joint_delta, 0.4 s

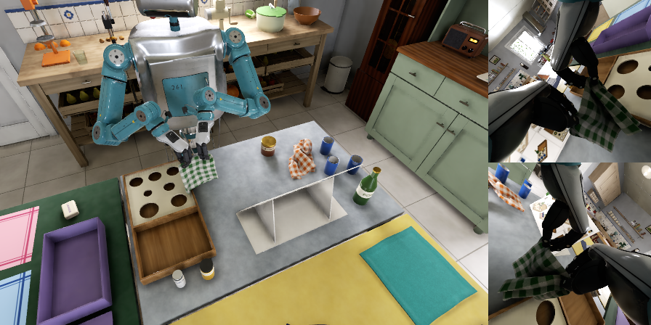R joints 35 26 -33 126 33 -87 14, 459 -104 199, 14 2 -99, 80 59 12, 0, tips 16 41 125, 21 58 125, 4 53 126. L joints 52 11 -61 116 14 -98 47, 449 -18 199, 14 2 -99, -93 36 -12, 0, tips 16 -42 124, 22 -57 125, 4 -53 126. Torso joints 350. Base. Camera 1174 -149 928, -63 26 -73, 36 93 2

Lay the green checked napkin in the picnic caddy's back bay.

R501499499502499498501500t500514495i500493498m500493497 L499502501504500498500501t501487495i499508497m501506497 B539408463
